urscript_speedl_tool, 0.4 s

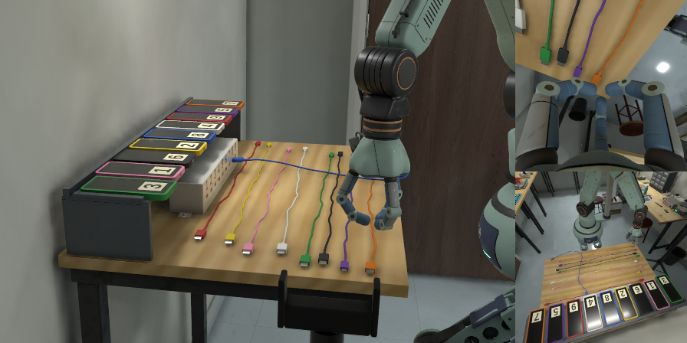R 196 405 968, -1 100 -5, 97 0 -22, 15, tips 0 -16 133, 13 8 133, -14 8 133. Base. Camera 474, 0 31 95, 100 -1 0

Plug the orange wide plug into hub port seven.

speedl(in_tool([0.020, 0.005, 0.106, -0.02, 0.00, -0.16]), a=5)
rq_move(228)
set_thumb([0.000, 0.000, 0.000])
set_index([0.000, 0.000, 0.000])
set_middle([0.000, 0.000, 0.000])
set_base([0.000, 0.000, 0.000])
